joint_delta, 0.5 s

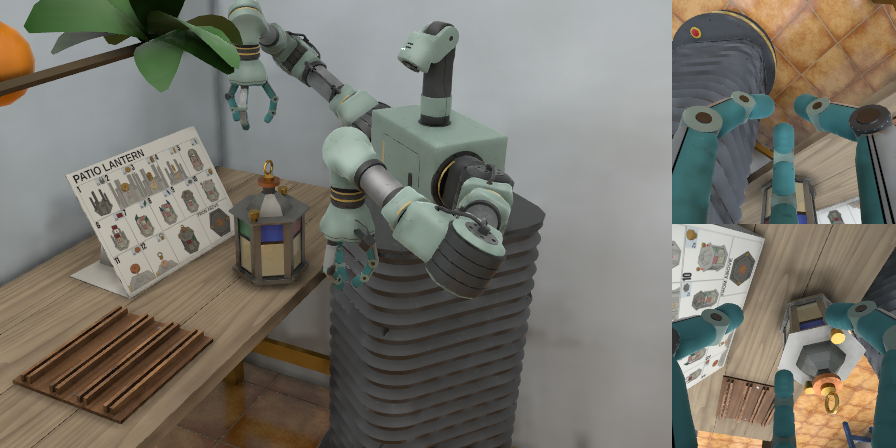R joints 150 72 -111 116 -119 151 47, 304 -388 322, 0 1 -100, -48 88 1, 70, tips 0 -43 145, 37 22 145, -37 22 145. L joints 100 54 -72 133 -115 131 61, 337 234 209, 0 0 -100, 90 44 0, 19, tips 0 18 146, 15 -9 146, -14 -9 147. Torso joints 289. Base. Camera 831 1256 854, -38 -82 -43, -91 41 1

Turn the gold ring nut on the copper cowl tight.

R516508479498478514473499t500500500i500500499m500500500 L500500500500500500500501t500500500i500500500m500500500 B500500500
